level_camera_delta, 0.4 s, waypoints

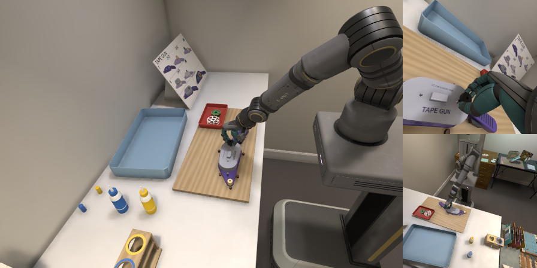R 59 591 628, 1 100 0, -71 1 70, 19, tips 13 24 104, 17 56 105, 3 55 105. Base. Camera 662, -6 65 76, 100 9 0

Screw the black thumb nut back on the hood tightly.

R499500493500478501485t500507499i500494499m500498499 B500500500
